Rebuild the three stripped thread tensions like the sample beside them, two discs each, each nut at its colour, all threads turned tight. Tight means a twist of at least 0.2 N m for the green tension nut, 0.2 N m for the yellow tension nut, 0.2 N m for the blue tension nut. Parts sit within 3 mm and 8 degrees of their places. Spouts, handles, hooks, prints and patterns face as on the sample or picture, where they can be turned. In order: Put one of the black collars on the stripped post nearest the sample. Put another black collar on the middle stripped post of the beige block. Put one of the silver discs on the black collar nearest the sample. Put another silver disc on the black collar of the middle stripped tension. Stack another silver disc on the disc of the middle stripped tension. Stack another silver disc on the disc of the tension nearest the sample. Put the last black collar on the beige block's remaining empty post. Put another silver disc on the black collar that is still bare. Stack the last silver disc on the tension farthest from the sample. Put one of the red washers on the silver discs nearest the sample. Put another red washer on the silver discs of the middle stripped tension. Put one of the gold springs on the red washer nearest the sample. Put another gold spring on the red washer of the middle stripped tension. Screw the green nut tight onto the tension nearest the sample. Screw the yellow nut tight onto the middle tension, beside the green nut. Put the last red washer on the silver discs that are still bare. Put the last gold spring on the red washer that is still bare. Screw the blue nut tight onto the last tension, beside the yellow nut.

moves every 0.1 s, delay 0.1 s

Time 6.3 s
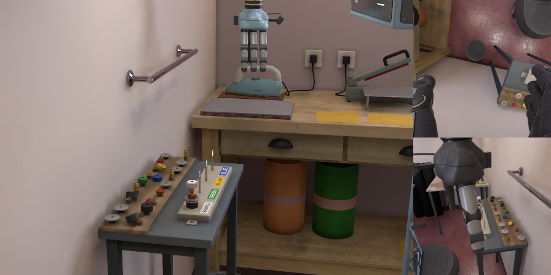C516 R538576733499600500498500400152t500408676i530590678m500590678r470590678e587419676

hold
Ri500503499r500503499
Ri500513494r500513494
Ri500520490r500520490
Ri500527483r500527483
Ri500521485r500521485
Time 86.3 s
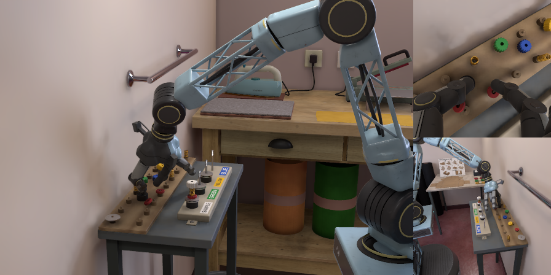C516 R461641615477589539573489568027t500474675i530625657m500525678r470625657e574523560

R503499500t500498502
R501496500
R496492497t500498501
R491489492
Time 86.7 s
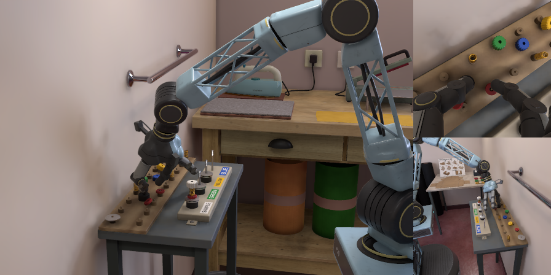C516 R462640615477589539573488568029t500472677i530625657m500525678r470625657e574523560

R489489489t500501499
R489491490
R493495494
hold
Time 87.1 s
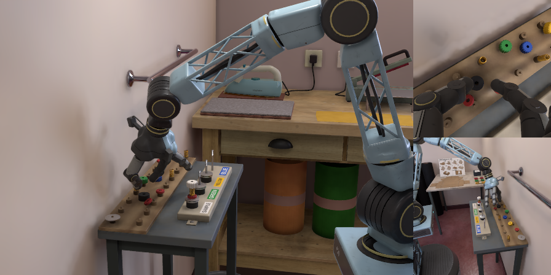C516 R457636611478589540572488568028t500473676i530625657m500525678r470625657e573523559

hold
hold
R500496500t500497500m500503500
R500492500499498499500t500493500m500506500
R500493500496492498500t500490500m500509500
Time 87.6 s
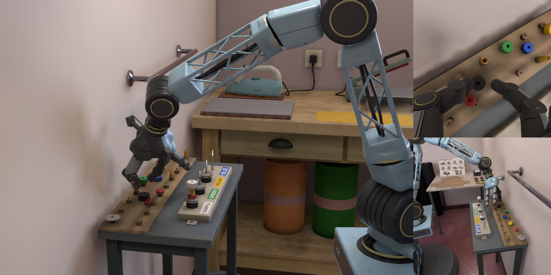C516 R457635611478589539572488568031t500472676i530625657m500526678r470625657e574523559

R500498501493487497500t500491500m500509500
R500501502492483497500
R500503502491482497500
R500505501492483497500
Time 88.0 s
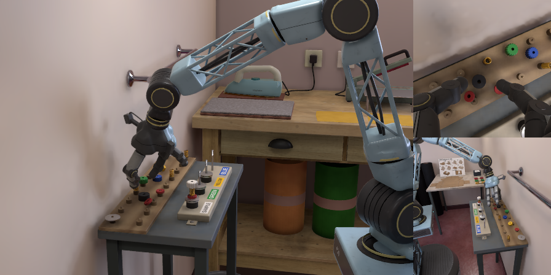C516 R457635611475593527558492581050t500463676i530625657m500536678r470625657e576522565

R500506501493486498500
R500507500495490499500
R501508501497495500500
hold
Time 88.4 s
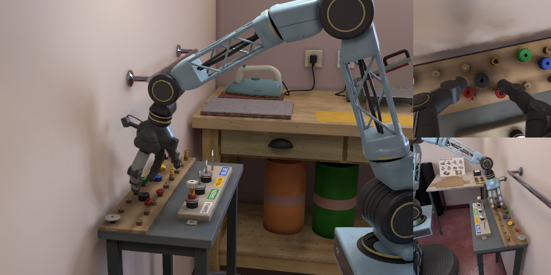C516 R457637611474595515542497591051t500462676i530625657m500536678r470625657e575522569

hold
R500500500
hold
hold
R500506500t500504500m500496500
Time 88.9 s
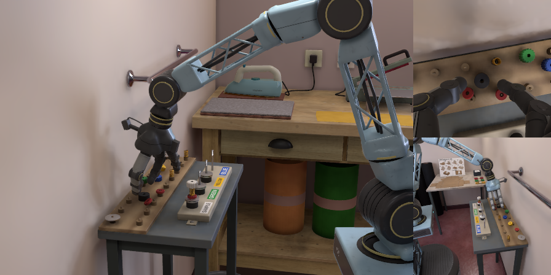C516 R457638611473595514542498591051t500462676i530625657m500536678r470625657e574522569

R499513501t500506500m500494500
R499517501
R500515501t500506500m500494500
R500510500t500506500m500494500
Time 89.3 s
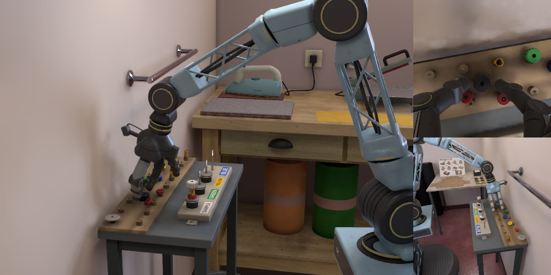C516 R457644611474595514542498591039t500468676i530625657m500530678r470625657e571523568

R500506500t500506500m500494500
Rt500506500m500494500
Rt500506500m500494500
R500501500t500502499m500498499
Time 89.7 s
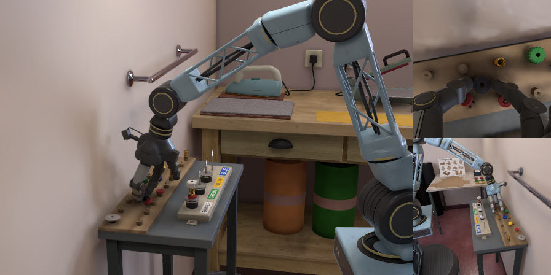C516 R457645611473595514542498591028t500473676i530625657m500524679r470625657e571523568

Rt500504498i500498502m500493497r500498502
Rt500508497i500493506m500487495r500494505
Rt500510497i500493506m500485495r500493506
Ri500492506r500492506
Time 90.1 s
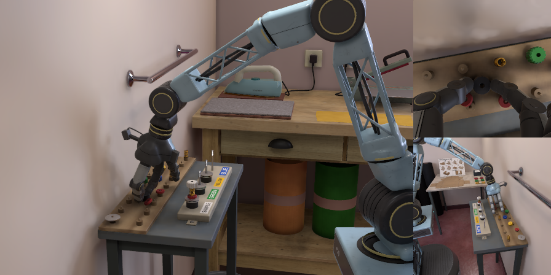C516 R457645611473595514542498591025t500474676i530619661m500522678r470620661e571523568

R500497501t500510497i500492506r500492506
R501491501i500492506r500492506
R505482506t500508497i500492505m500489496r500492505
R513473514t500505498i500492505m500493498r500492505
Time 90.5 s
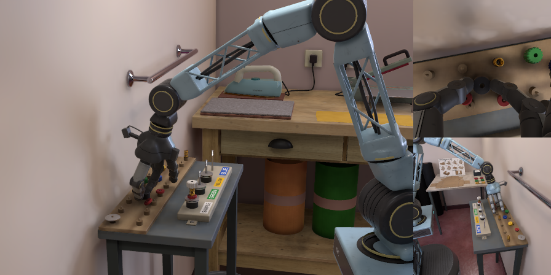C516 R458642612473595514542498591025t500474676i530610668m500522678r470610668e573523569

R522470524500500499500t500504499i500492505m500495499r500492505
R529473531i500493504r500492504
R532479535t500505499m500493498r500495502
R534483538500500499500m500493498r500498501
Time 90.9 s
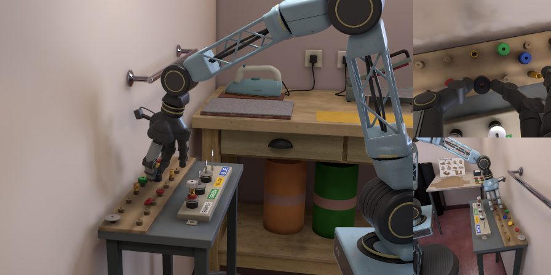C516 R468631624474595514542498591026t500474676i530601673m500523678r470600673e584519572

R534485538r500501500
R534488538500500498500t500504499i500501499
R535489539
R535491539r500501500
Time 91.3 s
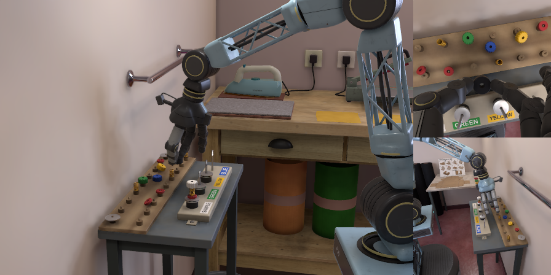C516 R482626639475596514542497591026t500474676i530601673m500523678r470601673e593518576

R536492539501501499500
R536493539i500501500
R533495536t500505499
R530497533500500498500r500500499
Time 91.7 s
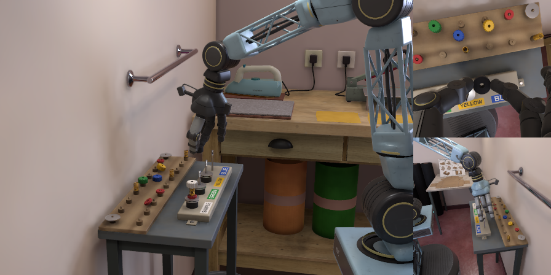C516 R497623655476596515542497591026t500474676i530603672m500523678r470603673e599517578

R523500526r500501499
R516503518r500500499
R509503509
hold
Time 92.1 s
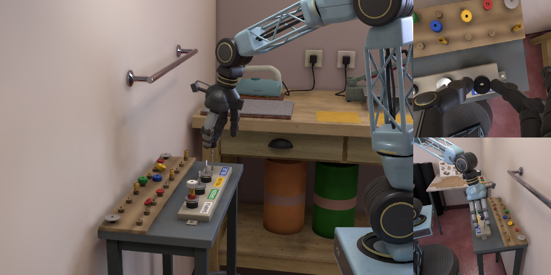C516 R504624663477596515542496591026t500474676i530603673m500523678r470602672e599517579

hold
hold
R499502500
R499504501
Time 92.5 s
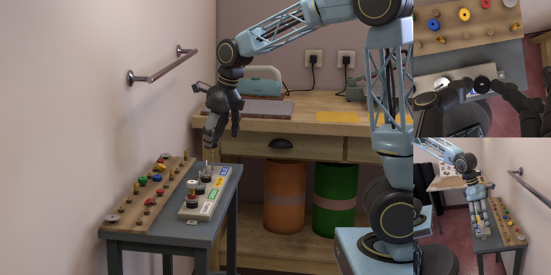C516 R504624663477596515542496591026t500474676i530603673m500523678r470602672e599517579

R499505501
R500505500
R500504500
R500504500
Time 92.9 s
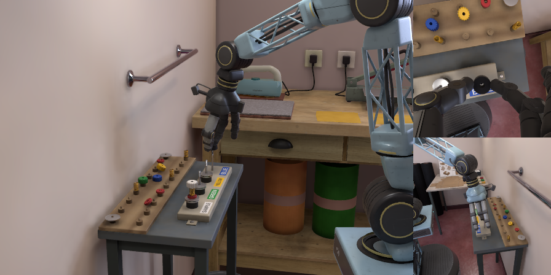C516 R504626663478596515542496591026t500474676i530603673m500523678r470602672e598517579

R500503500
R500503500
hold
hold
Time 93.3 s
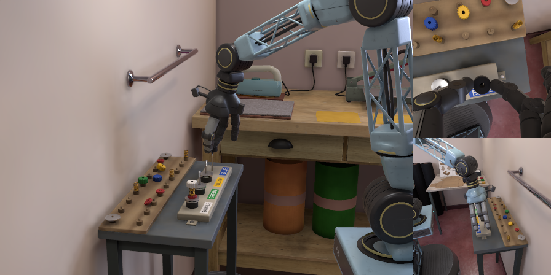C516 R504628663478596515542496591026t500474676i530603673m500523678r470602672e597517579

hold
R500506500
R500512500
R501517500
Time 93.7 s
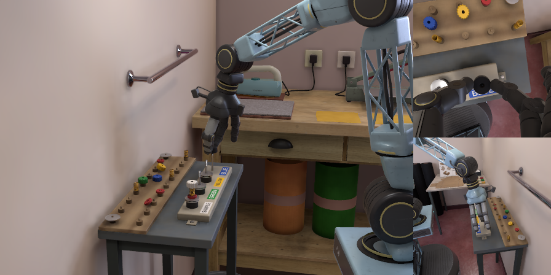C516 R504630663477596515542496591026t500474676i530603673m500523678r470602672e596518579

R501518500
R500519500
R500519500
R500517500
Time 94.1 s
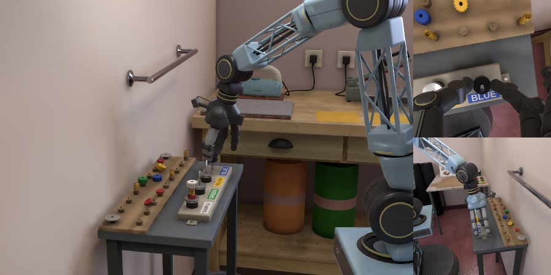C516 R504637663478596515542496591026t500474676i530603673m500523678r470602672e592518580

R501516500
R500512500
R500508500
hold
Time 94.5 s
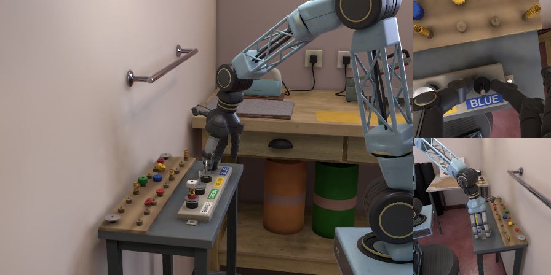C516 R504642663478596515542496591026t500474676i530603673m500523678r470602672e589519580

hold
Rt500505498
Rt500504498m500494498
hold
Rt500502499m500497499
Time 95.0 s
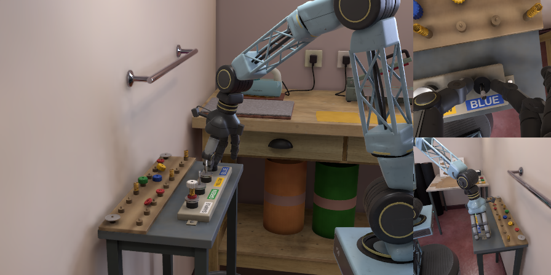C516 R504643663478596515542496591026t500474676i530603673m500523678r470602672e589519581

Rt500500501m500500501
R500500500500499500500m500501500
R500500500500498500500t500499500
R501500500500498500500m500501500
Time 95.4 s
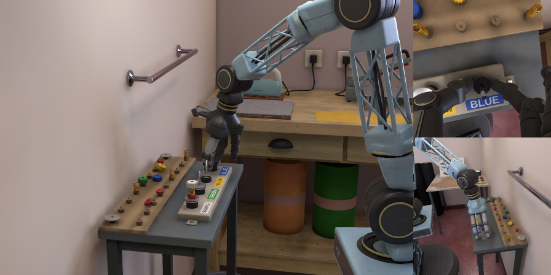C516 R504643663477596515541496591028t500473676i530603673m500525679r470602672e589519581

R501499500500498500500t500498500m500501500
R500495500t500494500i500501499m500505500r500501499
R499489500t500495500i500511493r500511494
R493485506501502501500i500516490r500517490
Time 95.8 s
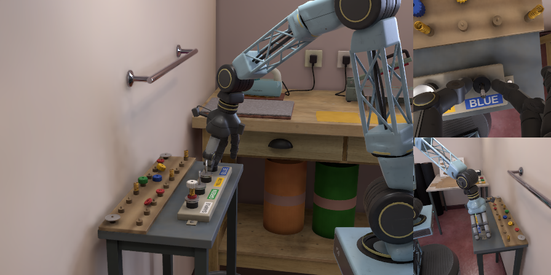C516 R504641663477596514539496592035t500470676i530603672m500527678r470603672e590518580

R482483517501504503500t500499500i500515490r500516490
R470485528501507504500i500511492r500511492
R464489534502509504500i500506495r500506495
R462492536502509505500i500504496
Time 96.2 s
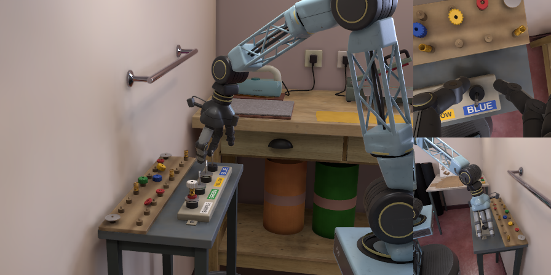C516 R496635671474595517546496589039t500468676i530621660m500530678r470622660e582521582

R462495537502509506500r500502498
R462497537502509506500i500502498
R461499537503509506500r500501499
R463501535503509506500r500503497
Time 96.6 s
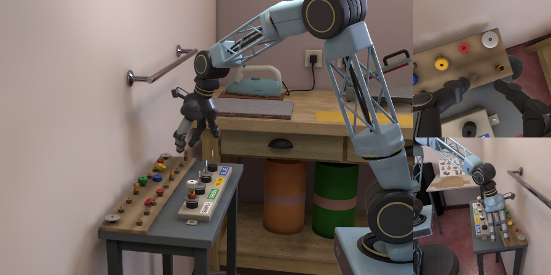C516 R480633686471593523557498582039t500468676i530624657m500530678r470622659e566526588

R467503532502508506500
R476505523502506505500
R486507514
R494506506501502502500
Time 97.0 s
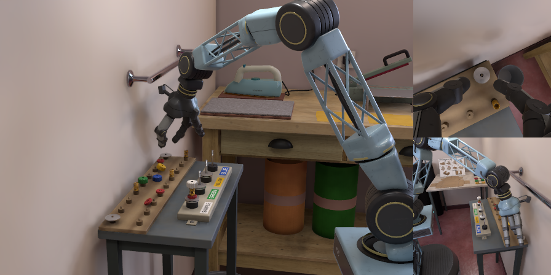C516 R468634697468591528565500576039t500468676i530625657m500530678r470622659e556532592

hold
R500501500
hold
hold
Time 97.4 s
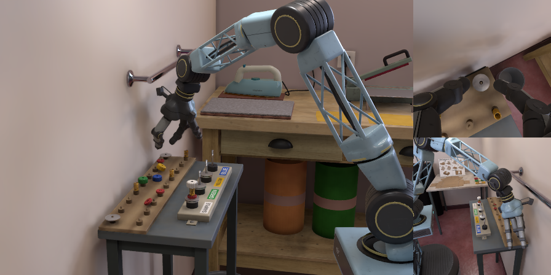C516 R467636698467590528566500575039t500468676i530625657m500530678r470622659e556532593

R500507500t500502500m500497500r500502498
R501513500t500506500m500494500
R500517500
R500515499t500506500m500494500
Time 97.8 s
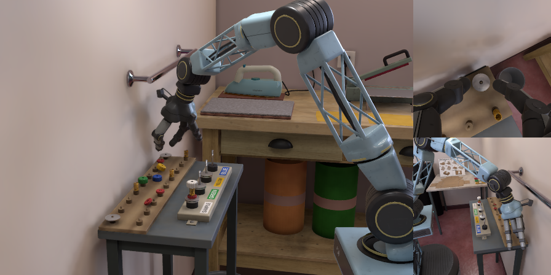C516 R467639698467590528566500575032t500471676i530625657m500526678r470622660e554533594

R500511499500499500500t500506500m500494500
R500507500t500506500m500494500
Rt500506500m500494500
Rt500506500m500494500
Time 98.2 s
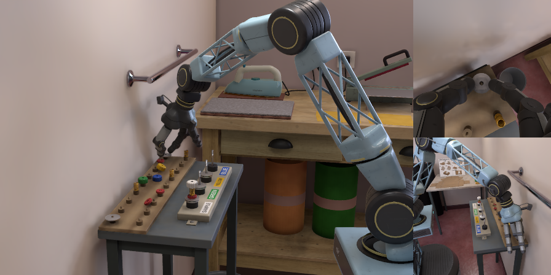C516 R467643698467590528565500576018t500477676i530625657m500519678r470621660e554534594

Rt500506500m500494500
Rt500506500m500499499
Rt500503499i500499501m500494498
Rt500506497i500495505m500488495r500500499
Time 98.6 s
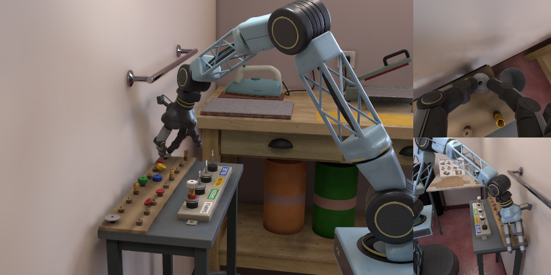C516 R467643698467590528565500576014t500482677i530625657m500518679r470621660e554533594

Rt500510495i500493506m500481492r500496503
Rt500511495i500493506m500481492r500493505
Ri500492506r500494504
Ri500492506r500497502
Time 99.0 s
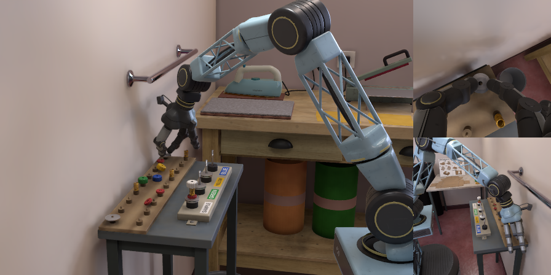C516 R467643698467590528565500576014t500481676i530617664m500518679r470609669e554533594

R500500500i500492506r500499500
R500496500i500492505
R500492500t500509496i500493505m500483493
R504483496t500506498i500494503m500488496r500504497
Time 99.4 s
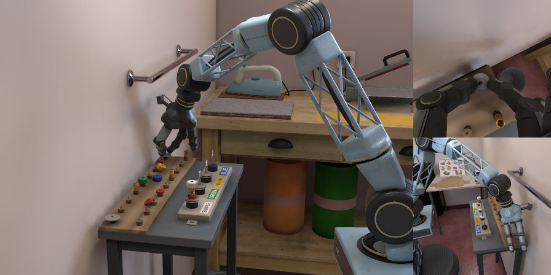C516 R467641698467590528565500576014t500481676i530607671m500518679r470603674e554533594

R510474491t500505498i500497502m500490496r500506496
R518469483i500501499r500507495
R526472476i500500499r500508495
R531478471i500500499
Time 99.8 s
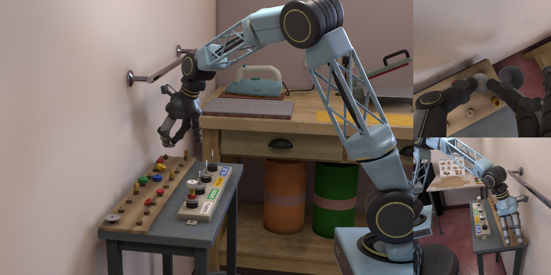C516 R474631692466590528565500576014t500480676i530604672m500517679r470604673e564527588

R534483469t500507498i500497501m500489496
R535487468t500508497i500494503m500487495r500502499
R535489468t500509496i500493504m500485494r500499500
R535491467t500510496i500494503m500484494
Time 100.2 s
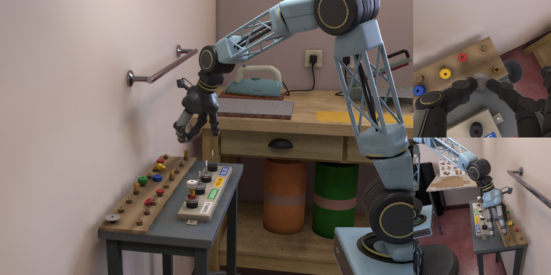C516 R488625679466590529565500576014t500480676i530599674m500517679r470609670e583520580

R536493467500499499500t500511496m500482493r500498501
R534495469t500512495i500498501m500481492r500494503
R531497472r500493504
R524501478r500494503
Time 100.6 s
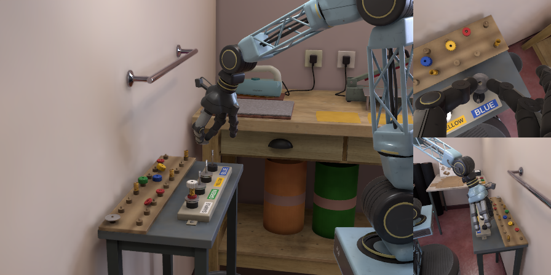C516 R501623667466589529564500577014t500480676i530595676m500517679r470603673e606516578

R515503485i500499500r500495503
R508503492t500510496m500484493r500496502
Rt500509497m500485495r500496502
Rt500506498m500490497r500498501
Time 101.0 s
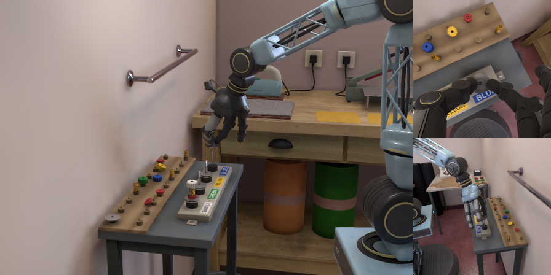C516 R506624662466590528564500577014t500480676i530594676m500517679r470598675e613516578

Ri500502499r500499500
Ri500504498r500501499
R500501500i500504498r500502498
R499502500
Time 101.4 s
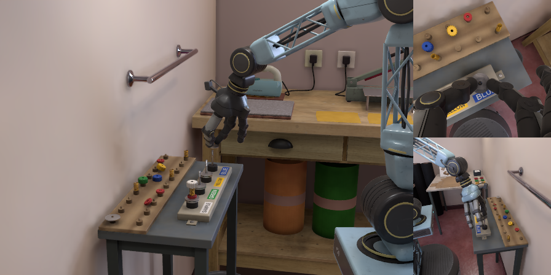C516 R506624662466590528564500577014t500480676i530597675m500517679r470597675e612516578

R499504501
R499505501
R500505501i500502499r500502500
R500504500
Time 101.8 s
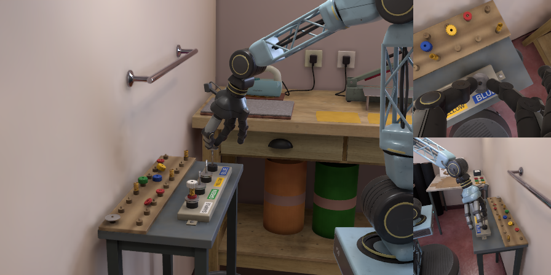C516 R505626663467590528564500577014t500480676i530599674m500517679r470599674e611516578

R500504500
R500504500
R500503500
R500502500
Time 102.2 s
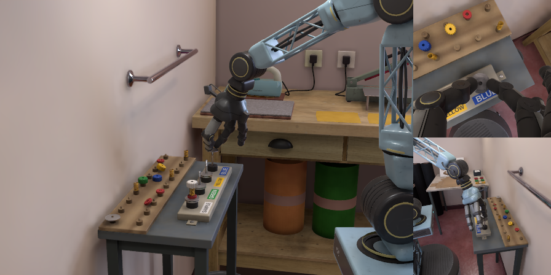C516 R505627663466590528564500577014t500480676i530600673m500517679r470601674e610516578

hold
hold
hold
R500505500
R500511500
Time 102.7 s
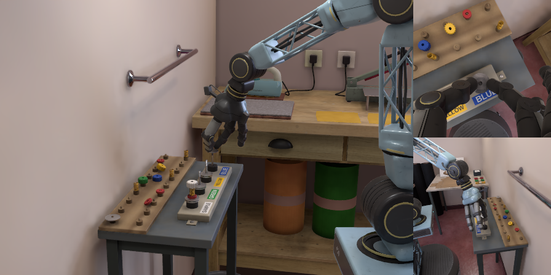C516 R505628663466590528564500577014t500480676i530600673m500517679r470601674e609516578

R500516500
R500517500
R500516499
R500515499
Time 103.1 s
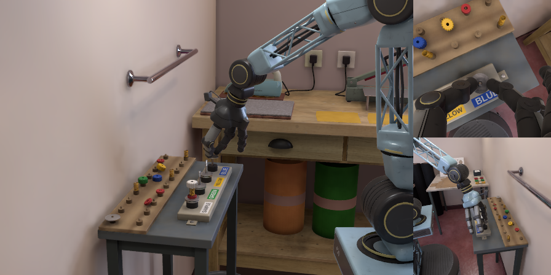C516 R505634663467590528564500577014t500480676i530600673m500517679r470601674e605516578

R501511499
R500508500
hold
hold
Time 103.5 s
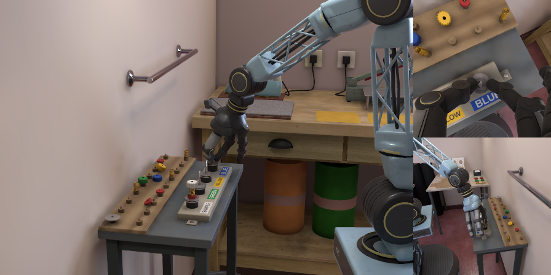C516 R505638663467590528564500577014t500480676i530600673m500517679r470601674e603517578

hold
R500500500500499500500m500491496
Rt500502499i500507497m500495497r500506496
R501500500500498500500t500495499i500514492m500504498r500515491
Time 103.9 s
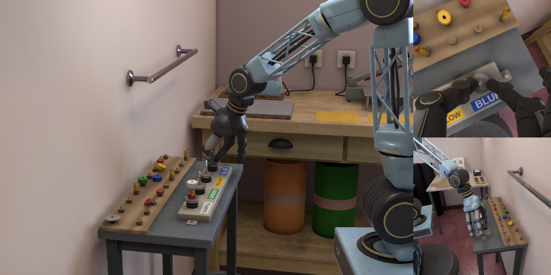C516 R505638663466590528564500577014t500480676i530602673m500517679r470602673e603517578

Rt500490499i500519487m500510499r500518488
R500499500500498500500t500490500i500516489m500511500r500515489
R500498500i500512491r500506495
R500492501500499500500r500505496
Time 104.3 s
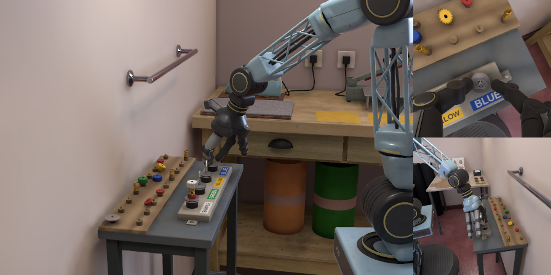C516 R505638663466590527562500579033t500471676i530623659m500527678r470618663e603517578

R500485500m500501500r500505496
R496474495r500505496
R491467487r500504496
R483470475500499500500
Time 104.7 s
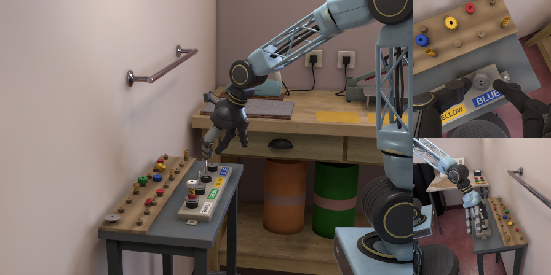C516 R504629661465590527562500579035t500470676i530625657m500528678r470623659e609516578

R474479465500498500500
R470489459
R469493458499498500500
R469497457
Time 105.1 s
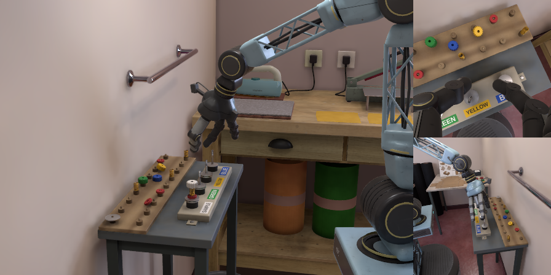C516 R493623645465590526560500580035t500470676i530625657m500528678r470625657e611516576

R469500457500498500500
R469502456500498500500
R469502457
R469503457499498501500
